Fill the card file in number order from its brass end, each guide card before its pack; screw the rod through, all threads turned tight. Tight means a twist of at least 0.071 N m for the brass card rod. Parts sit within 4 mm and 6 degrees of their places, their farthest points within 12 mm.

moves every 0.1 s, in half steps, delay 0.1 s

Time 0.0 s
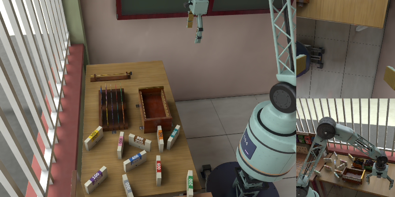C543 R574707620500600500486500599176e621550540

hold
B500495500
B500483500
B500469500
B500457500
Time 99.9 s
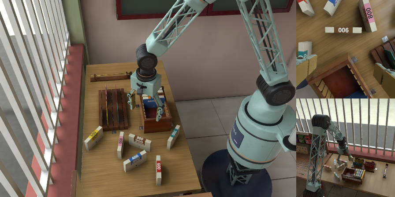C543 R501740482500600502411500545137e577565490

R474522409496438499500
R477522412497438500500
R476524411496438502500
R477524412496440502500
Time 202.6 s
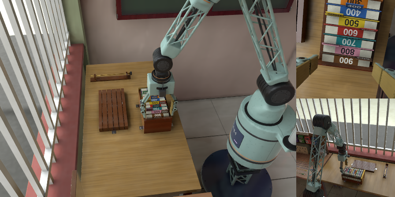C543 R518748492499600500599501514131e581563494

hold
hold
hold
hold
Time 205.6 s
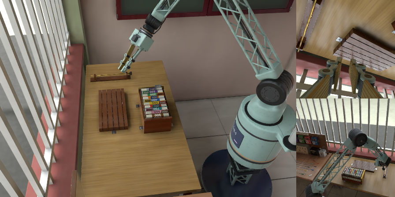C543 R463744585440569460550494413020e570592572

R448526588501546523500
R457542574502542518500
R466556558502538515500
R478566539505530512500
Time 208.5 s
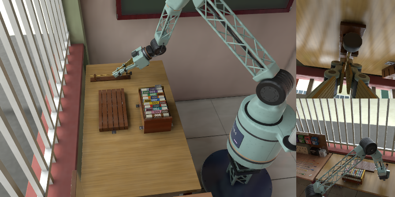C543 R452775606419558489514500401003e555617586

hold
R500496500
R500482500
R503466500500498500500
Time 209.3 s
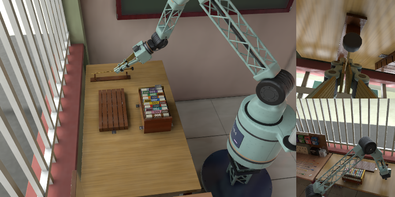C543 R457765605422558476530501405002e562611588

R544494502497452500500
R548498503497448500500
R550502505499448501500
R550500502497448500500
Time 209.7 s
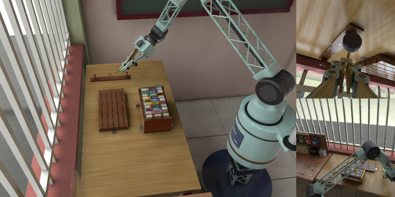C543 R465764606434558452559501419002e566616596

R551500500499448499500
R550502502499448499500
R550504502497448500500
R550502502497448500500
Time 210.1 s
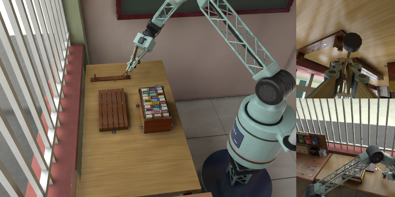C543 R476764606457558431585500447002e565625604

R550502502500450500500
R550502502500448500500
R550504502499448499500
R551506500497448497500
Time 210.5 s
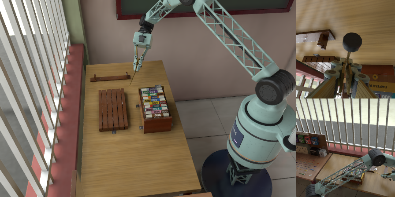C543 R487764607485559420598501482002e561636607

R555510496497454497500
R559516494499462499500
R551524492499476499500
R532528488
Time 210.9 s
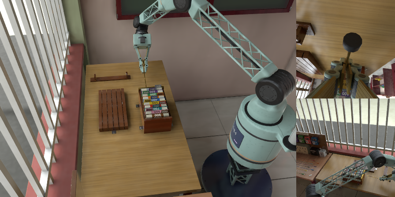C543 R500767606510558419599501513002e555645607

R515522489
hold
hold
hold
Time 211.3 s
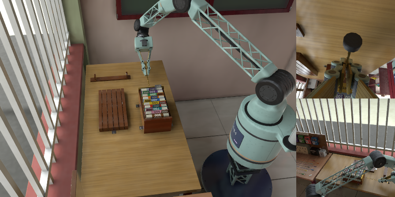C543 R502770604511557419599500514003e555645607

hold
R501500490
R503500481
R503500479
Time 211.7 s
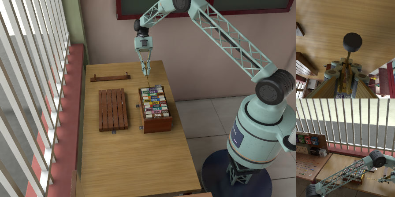C543 R502770603511557419599500514003e555645607

R502500480
R502498480
R502498480
R503498479
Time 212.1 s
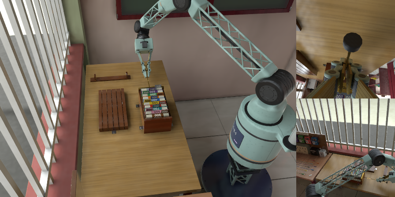C543 R503770598511557419599500514003e554642605

R504500474
R507500463
R506500454
R506498452
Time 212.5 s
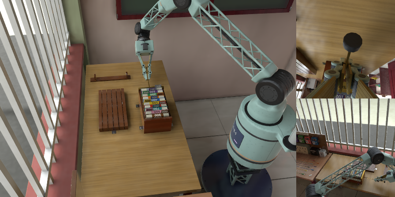C543 R504770590511557419599500514003e553637601

R508498453
R508498453
R506500452
R506498452
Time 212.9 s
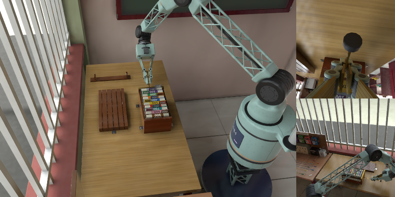C543 R505770580511558419599500514003e553632597

R508498453
R508498453
R506500454
R505498459
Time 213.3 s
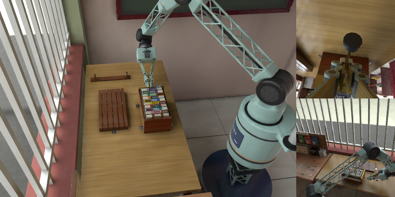C543 R507770568511558419599500514003e551627591

R504498466
R503500481
R503500494
hold
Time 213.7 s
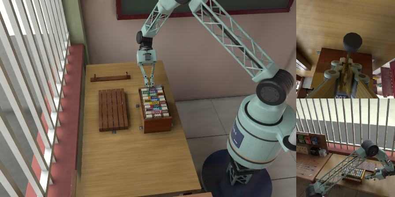C543 R508770564511558419599500514003e550625588

hold
R499500501500500500530
hold
R500500500
hold
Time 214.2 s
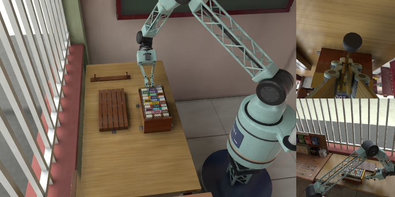C543 R508770564511558419599500514015e550625588

hold
hold
R500500503
R498502520493500499500
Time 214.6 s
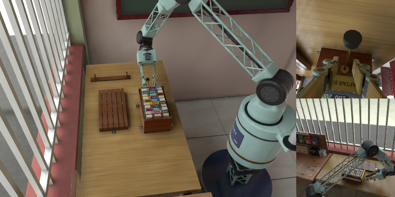C543 R508770564511558419599500514036e550625588

R495502541486500498500
R489506563476500497500
R488504573466500496500
R488508578462500495500
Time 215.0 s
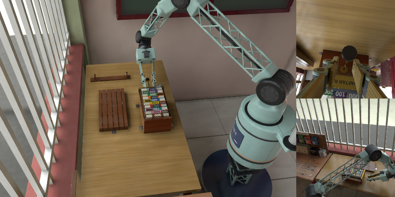C543 R506770574513547413599500514036e550635596

R490508577462502495500
R491506564469502496500
R495506550477502498500
R497502527487502499500
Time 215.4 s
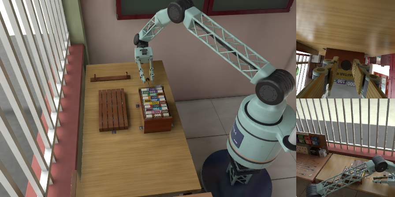C543 R504771589515526405599500515036e549663610

R498502511
hold
hold
R501500499500500500484
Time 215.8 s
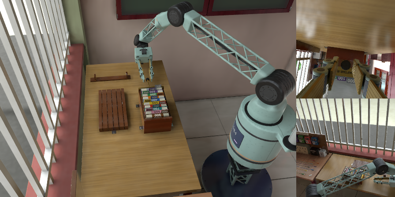C543 R504772592514522403599500514036e550669612

hold
R500500500
hold
hold
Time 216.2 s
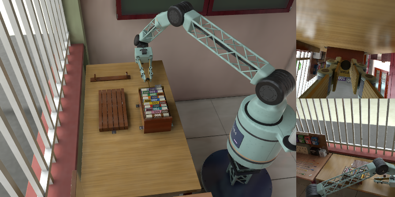C543 R504772592514522404599500514023e550669612

R501496493
R503492481503500500500
R505492467504500501500
R506496457
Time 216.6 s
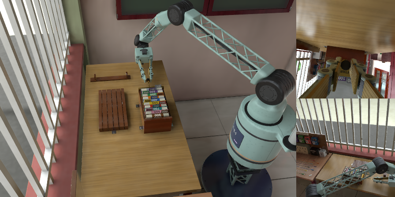C543 R504771589514523404599500514022e549667612

R506498452
R506500452
R506500452
R506498452
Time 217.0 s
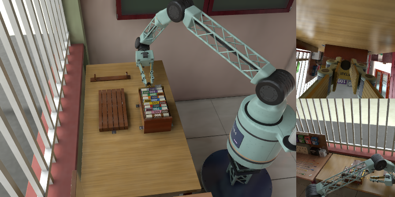C543 R506770577513524404599500514022e547658606

R507500450
R506498452
R505498456
R505500462
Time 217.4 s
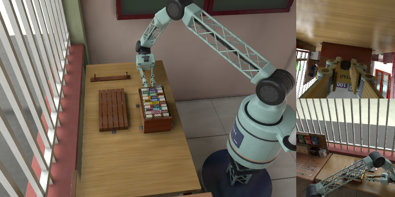C543 R507770567513524404599500514022e546654603

R504500471494494522500
R503500484486488555500
R501500493482484570500
R503500494483482576500
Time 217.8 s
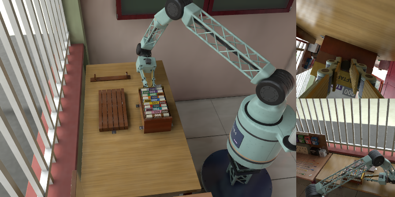C543 R508770562513521403595527519023e545653601

R503502494484482577500
R501502496485486576500
R501500496489488566500
R500500497498496514500
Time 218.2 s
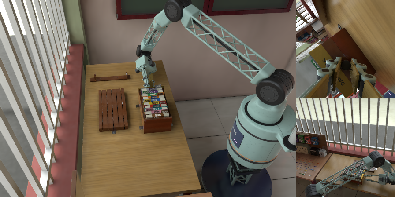C543 R508771562513518402563575522023e544656601

R500500497508506456500
R500500497510512426500
R500500497511516419500
R500500497511516419500
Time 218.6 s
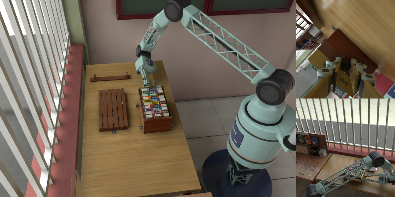C543 R508771561514518403584550521022e543656601

R500500497513516420500
R500500500511516419500
R500500500511516419500
R500500500511516419500
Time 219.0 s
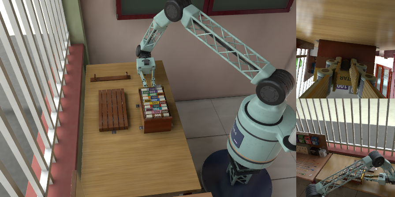C543 R508770561514518403599491513022e544656601

R500500500513516420500
R501500501512516422500
R501500501512516422500
R501500501512516422500
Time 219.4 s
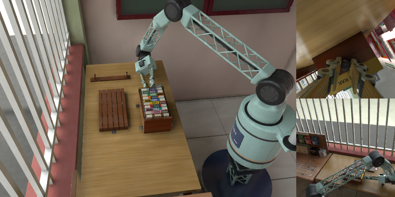C543 R508771561514518403576435499022e543656601

R501500501513516420500
R501500501513516420500
R503498503512516422500
R503498503512516422500
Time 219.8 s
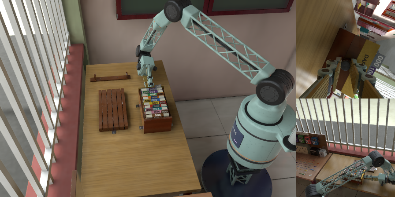C543 R508771561514518403524404486022e543656601

R503498503513514420500
R503498503513514420500
R503498503512514422500
R503496503512514422500
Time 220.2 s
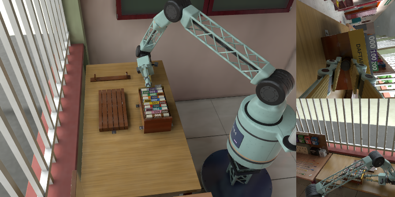C543 R508771561514518403463410478022e543656601

R503496503512514424500
R503496506507510450500
R502496510503504481500
R501496511
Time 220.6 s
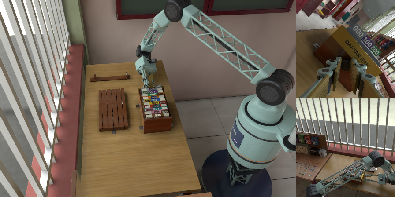C543 R508771561513518403426437478022e543656601

hold
hold
R500500500500500500500
hold
hold
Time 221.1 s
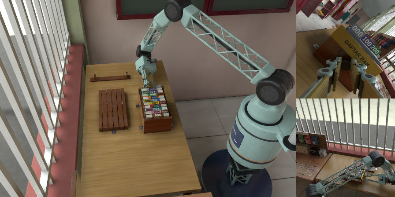C543 R508771561513518403425438478022e544656601

hold
R500500500500500500500
hold
hold
hold
R500500500500500500510
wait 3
R499500499499498504500
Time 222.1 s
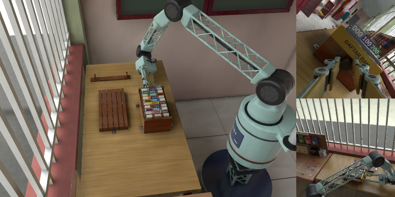C543 R508771561513518403425438478032e544656601

R500498503496494529500
R500496506491488554500
R502496504491486570500
R500500503488486576500
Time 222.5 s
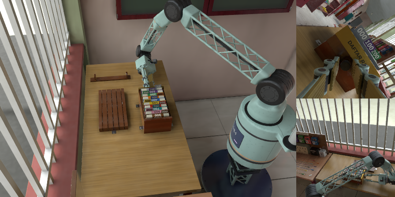C543 R508771562514518403441423477033e543656601

R501498501488486578500
R499500501488486578500
R500500500488486578500
R500502500488486578500
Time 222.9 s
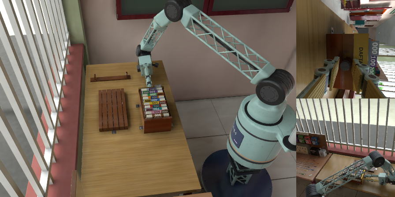C543 R508770562514518403497402481033e544656601

R500500500490486577500
R500498500490486577500
R500500500488484578500
R500500500488484578500
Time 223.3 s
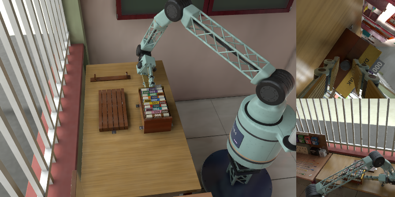C543 R508770562513518403555417492032e544656601

R499500499490486577500
R500500500490486577500
R500500500488484578500
R500500500488484578500
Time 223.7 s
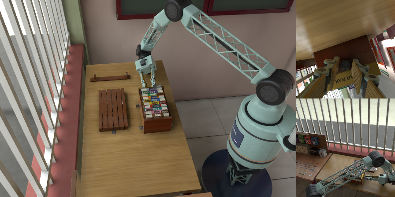C543 R508771562514519403592462506033e544656601

R500500500488486576500
R500500500488486576500
R500500500488486578500
R500500500488486578500
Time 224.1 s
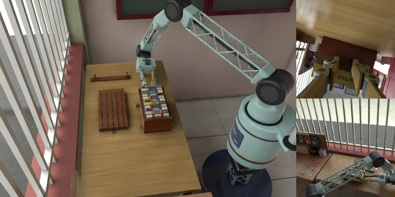C543 R508771562514518403596521518033e544656601

R500500500490486577500
R500500500490484577500
R500500500488484578500
R500500500488486578500
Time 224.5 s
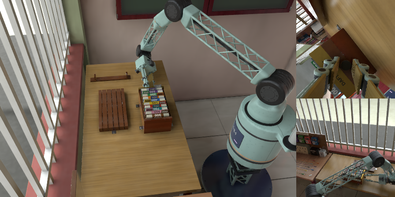C543 R508770562514518403564573523032e544656601

R500500500488486578500
R500500500490486577500
R500500500490486577500
R500498500488486578500
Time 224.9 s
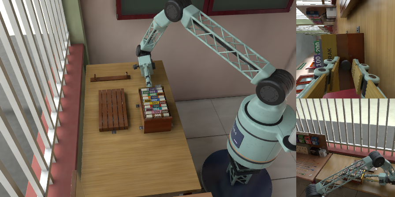C543 R508771562514518403509598519033e544656601

R500500500488484578500
R500502500490484577500
R500500500490486577500
R500500500492490557500
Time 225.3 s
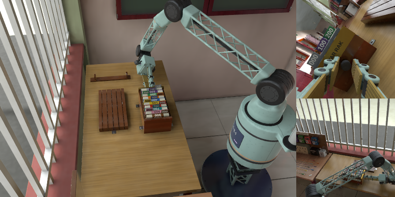C543 R508771562514518403450586509033e544656601

R500500500496496526500
hold
hold
hold
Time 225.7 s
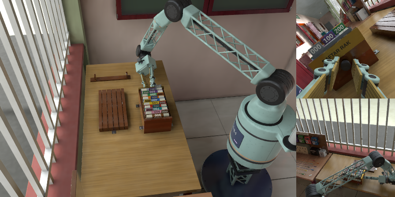C543 R508771562514518403429570503033e544656601

hold
R501500501
R500500503
hold
hold
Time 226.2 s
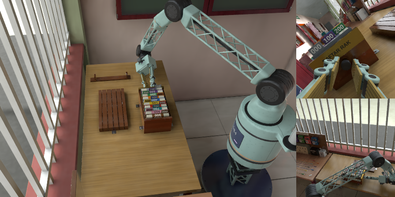C543 R508771562514518403429571503033e544656601

R500498500500500500487
hold
R500500500
hold
hold
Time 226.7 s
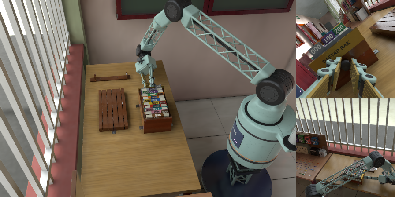C543 R508770562514518403429571503023e544656601

R501500499503504479500
R501500499507510447500
R501500499512514427500
R501500499513514420500
